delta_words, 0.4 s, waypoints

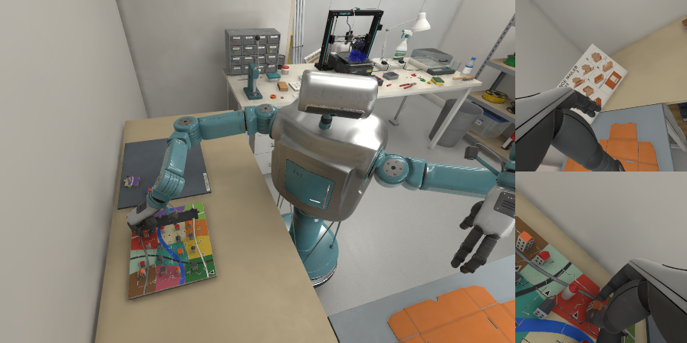R -337 747 489, -3 100 -2, -96 -3 -27, 4, tips 15 33 124, 16 58 126, 7 45 65. L 455 451 292, 0 100 0, 59 0 81, 96, tips 15 12 123, 21 -106 124, 4 -106 125. Base. Camera 1578, 3 68 74, 100 -5 0

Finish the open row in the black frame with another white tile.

R down 1 tipaway 0 open 3t500498500i500501500m500500500 L right 0 B500500500
